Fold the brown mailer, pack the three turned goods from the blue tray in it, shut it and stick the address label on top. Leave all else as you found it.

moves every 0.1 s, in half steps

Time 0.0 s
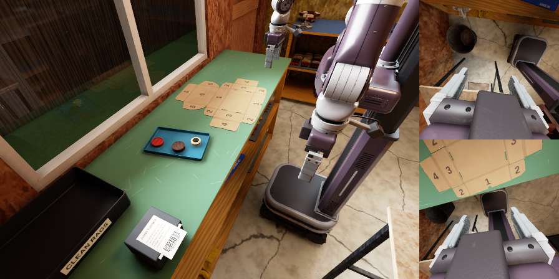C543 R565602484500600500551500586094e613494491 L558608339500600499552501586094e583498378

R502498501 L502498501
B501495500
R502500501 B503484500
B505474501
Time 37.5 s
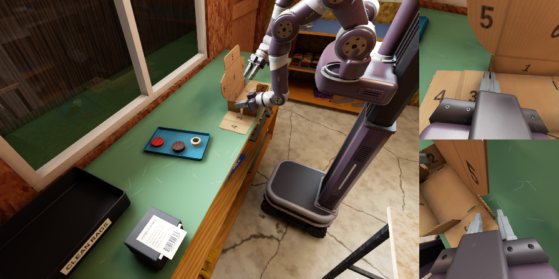C543 R547649540447575462443502582036e597539550 L524649473426548547554500584002e563553448

R510512457503534502500
R521504453504554495500
R521502453503566492500
R511502453502570491500
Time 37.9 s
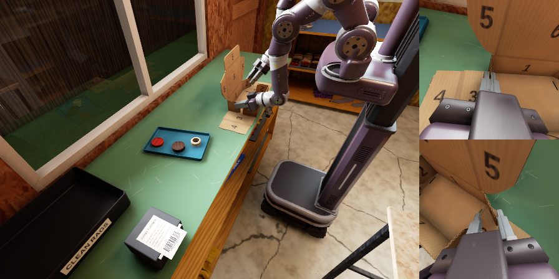C543 R550651531438577483474501597036e593537539 L524649473426548547554500584002e563554448

R504502452503570490500
R496500452500568490500
R491500453499564492500e470492381
R487500455499554494500
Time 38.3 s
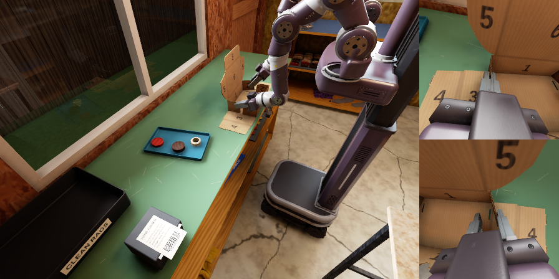C543 R550651522443581513523500597036e587535515 L524649473426548547554500584002e562553448

R486500459500534497500
R484500462500518497500
R480498467
R475496471
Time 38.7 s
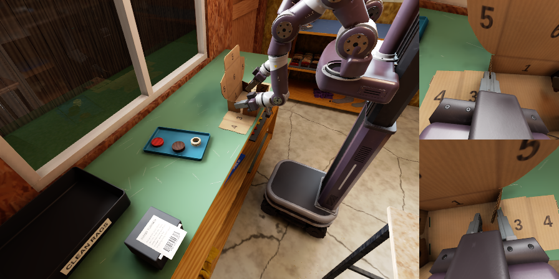C543 R546651515448582523540499592036e585535502 L524649473426548547554500584002e562554448

R470496477
R466498482
R467498490
R475498496
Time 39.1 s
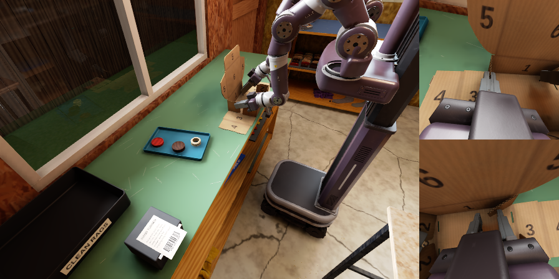C543 R539651511448582523540499592036e584536499 L524649473426548547554500584002e562554448

R486498499499500502500
R500498500
R518498503
R531496509
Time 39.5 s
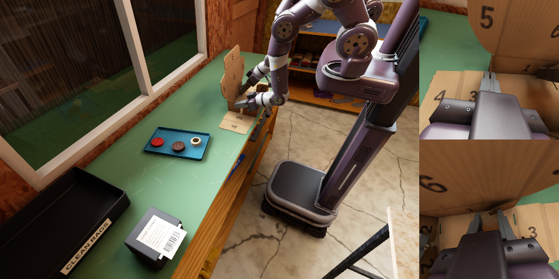C543 R538651511447582523540500592036e584536499 L524649473426548547554500584002e562554448

R542492517
R546484525
R537464531
R527450531
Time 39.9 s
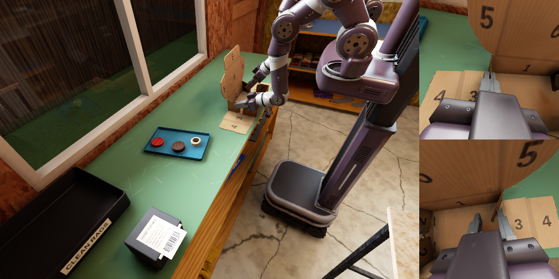C543 R547647515447582523540500592036e587531503 L524649473426548548554500584002e562554448

R516452525
R511464516
R505482506
hold
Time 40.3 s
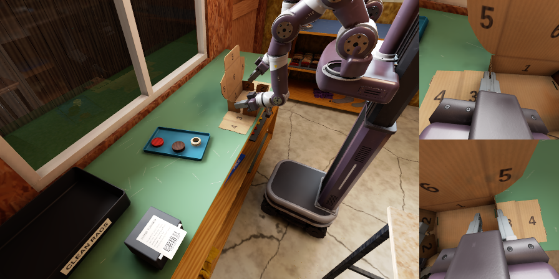C543 R549639519447582523540500592036e590524506 L524649473426548547554500584002e562554448

hold
R502498501
R503498502500500500464 L503502500500500500490
R516498522488498503500
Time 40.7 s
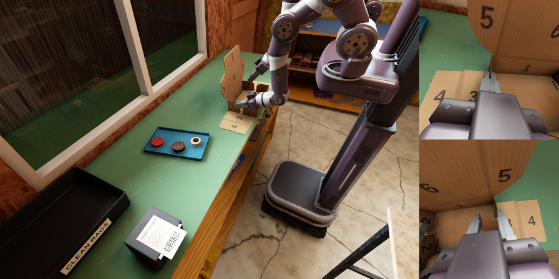C543 R549639519447582523540500592034e590523507 L524649473426548548554500584002e562554448

R533496546472494507500 L502504501
R549496568459492511500 L502504501503500500500
R556500581451492518500 L501504498505500496500
R557508587447492520500 L501504498508500496500
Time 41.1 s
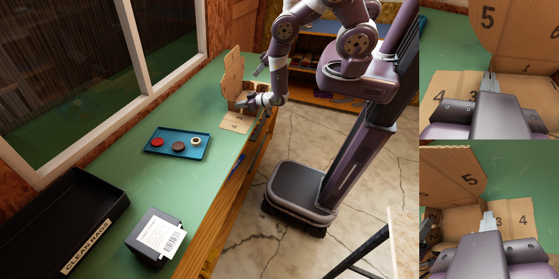C543 R557639532440580498534528590000e597524532 L524649473427547549554497584002e562554447

R553516586450492520500 L500504497508498496500
R548526585454492510500 L500504497508498496500
R545536582457490500500 L500504497509500494500
R539552570456490492500 L500504497509500494500
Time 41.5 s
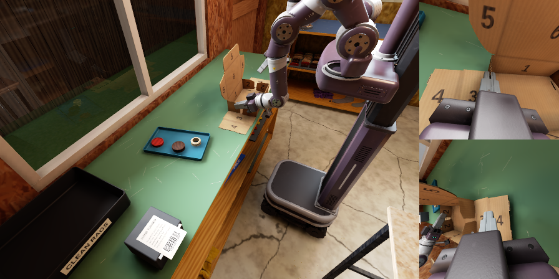C543 R567644551436570468527560576000e611536563 L524649472428547551554492584002e560554444

R530568550457488487500 L500504497508498496500
R520566530464490488500 L500504497507498498500
R513552515474492491500
R506528505486496495500
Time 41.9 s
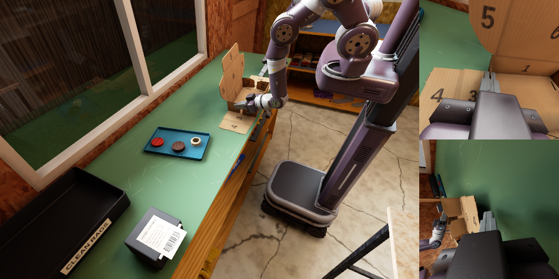C543 R571658559444563445527576559000e617556572 L524649472429546553554488583002e560555443

hold
hold
hold
hold
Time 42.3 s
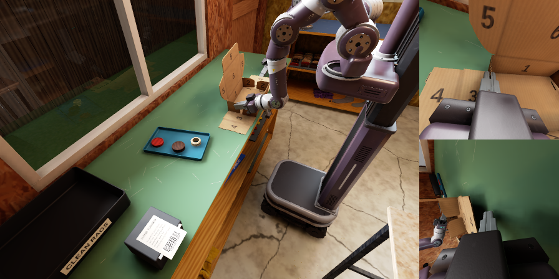C543 R571659560445562444528576558000e617558573 L524650472429546553554488583002e560555443

hold
R498498496
hold
hold
hold
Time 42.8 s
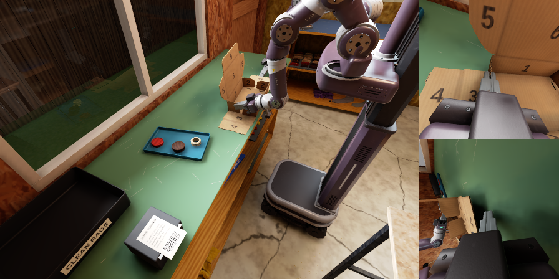C543 R571659559445562444528576558000e617558572 L524650472429546553554488583002e560555443

R495498486
R489498471
R484494465502502501500
R481486463502506504500
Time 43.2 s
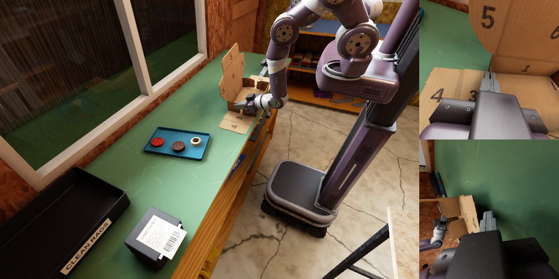C543 R569659555445562445528576558000e614556570 L524650472429546553554488583002e560555443

R477470465505510506500 L502504501500500500500
R476456469508514509500 L502504501497500500500
R473450469511516511500 L503504502496500502500
R468454463514516511500 L505504504498500503500
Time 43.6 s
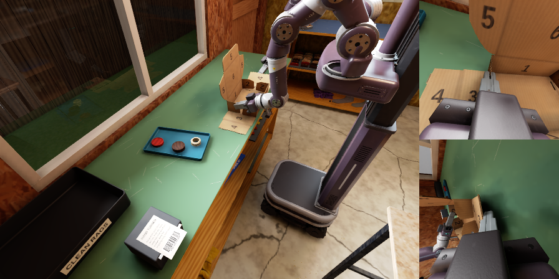C543 R564651549436562454529575560000e610547566 L524649472427547550554493584002e560554445

R466460459520518510500 L505504504496502502500
R462466454524518511500 L505504506496502502500
R462470451531516506500 L507504508499504502500
R464470455537514501500 L505504506498504503500
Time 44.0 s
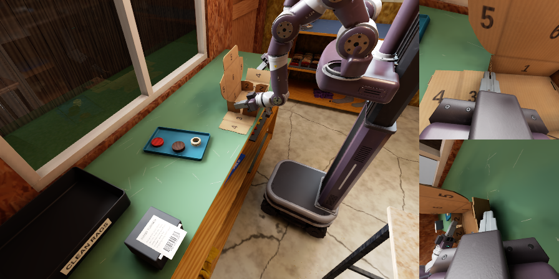C543 R557643540428564474533565569000e603537554 L524649473426547547553498585002e562554448

R472472458541510496500 L506504505496504502500
R474474458542506492500
R476480459540502488500
R479484461538500484500
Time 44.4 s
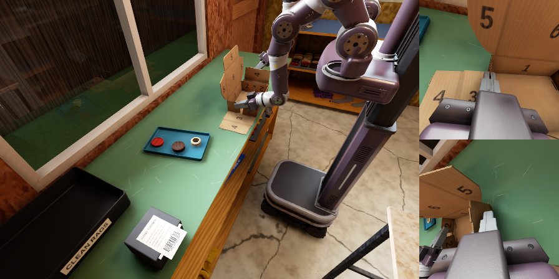C543 R552638533430571496539543582000e595527532 L524649473425547547553499585002e562553448

R486488469529500485500
R490490477520500490500
R496492489
R498496496503500500500
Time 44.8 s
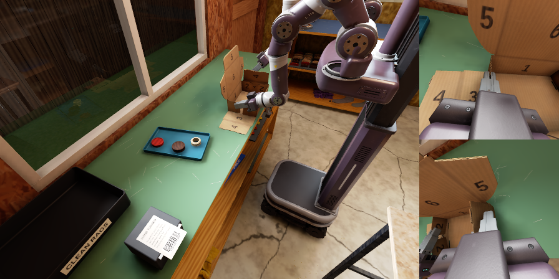C543 R550636527437577510542523588000e593523520 L524649473425547547553499585002e562554448

R500498500
hold
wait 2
R502500501
R503500502
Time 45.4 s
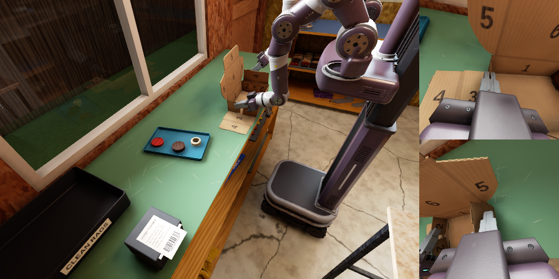C543 R550636527437577510542522588000e593523520 L524649473425547547553499585002e562554448

hold
hold
hold
R500504497500500500540
R499508494501500498540
